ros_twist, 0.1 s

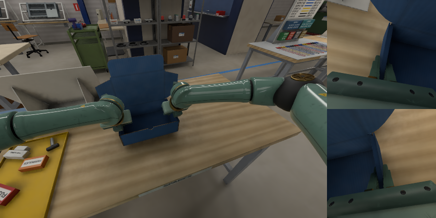R 600 -132 909, 50 7 -86, 14 -99 0, 9. L 565 111 908, 49 6 -87, 13 -99 0, 9. Base. Head -11 42. Camera 162 -13 1345, 73 -14 -67, -18 -98 0

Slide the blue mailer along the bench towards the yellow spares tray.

right_twist: {linear: {x: 0.000, y: 0.000, z: 0.000}, angular: {x: 0.00, y: 0.00, z: 0.00}}
right_gripper: {position: 0.006}
left_twist: {linear: {x: 0.000, y: 0.000, z: 0.000}, angular: {x: 0.00, y: 0.00, z: 0.00}}
left_gripper: {position: 0.007}
cmd_vel: {linear: {x: -0.004, y: 0.055}, angular: {z: -0.02}}
head: {pan: 0.00, tilt: 0.00}
